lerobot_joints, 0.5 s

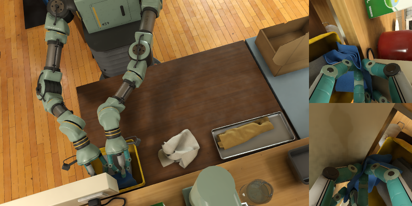R joints 63 27 -42 74 55 -67 -129, 789 -215 941, 83 18 -53, -55 13 -83, 4, tips 0 -5 144, 5 11 146, -6 11 146. L joints 86 -19 -91 27 54 -58 -86, 788 -129 939, 85 -5 -53, 53 21 82, 4, tips 0 10 146, 6 -8 146, -6 -8 146. Torso joints 281. Base. Camera 1003 17 1953, -42 5 -91, 27 96 -7
{"right_j1.pos": 63.3, "right_j2.pos": 26.6, "right_j3.pos": -42.2, "right_j4.pos": 73.8, "right_j5.pos": 55.2, "right_j6.pos": -67.3, "right_j7.pos": -128.5, "right_grip.pos": 2, "right_thumb_x.pos": 0.0, "right_thumb_y.pos": -4.9, "right_thumb_z.pos": 144.2, "right_index_x.pos": 5.5, "right_index_y.pos": 10.8, "right_index_z.pos": 145.9, "right_middle_x.pos": -6.3, "right_middle_y.pos": 10.6, "right_middle_z.pos": 146.2, "left_j1.pos": 86.0, "left_j2.pos": -19.4, "left_j3.pos": -91.0, "left_j4.pos": 27.4, "left_j5.pos": 53.5, "left_j6.pos": -57.8, "left_j7.pos": -86.5, "left_grip.pos": 3, "left_thumb_x.pos": 0.0, "left_thumb_y.pos": 9.6, "left_thumb_z.pos": 146.4, "left_index_x.pos": 5.9, "left_index_y.pos": -8.2, "left_index_z.pos": 145.6, "left_middle_x.pos": -6.2, "left_middle_y.pos": -7.6, "left_middle_z.pos": 146.3, "t1.pos": 280.8, "forward.pos": 0.0, "left.pos": 0.0, "turn_left.pos": 0.0}

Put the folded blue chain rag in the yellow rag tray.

{"right_j1.pos": 63.2, "right_j2.pos": 27.2, "right_j3.pos": -43.0, "right_j4.pos": 72.4, "right_j5.pos": 59.5, "right_j6.pos": -67.6, "right_j7.pos": -131.6, "right_grip.pos": 0, "right_thumb_x.pos": 0.0, "right_thumb_y.pos": 12.5, "right_thumb_z.pos": 133.5, "right_index_x.pos": 2.0, "right_index_y.pos": 1.4, "right_index_z.pos": 143.0, "right_middle_x.pos": -2.0, "right_middle_y.pos": 1.7, "right_middle_z.pos": 142.9, "left_j1.pos": 85.1, "left_j2.pos": -19.4, "left_j3.pos": -89.9, "left_j4.pos": 28.8, "left_j5.pos": 54.9, "left_j6.pos": -62.0, "left_j7.pos": -84.5, "left_grip.pos": 0, "left_thumb_x.pos": 0.0, "left_thumb_y.pos": -4.5, "left_thumb_z.pos": 138.2, "left_index_x.pos": 2.6, "left_index_y.pos": -1.0, "left_index_z.pos": 142.3, "left_middle_x.pos": -2.0, "left_middle_y.pos": -0.9, "left_middle_z.pos": 143.0, "t1.pos": 280.7, "forward.pos": 0.3, "left.pos": 0.0, "turn_left.pos": 0.1}
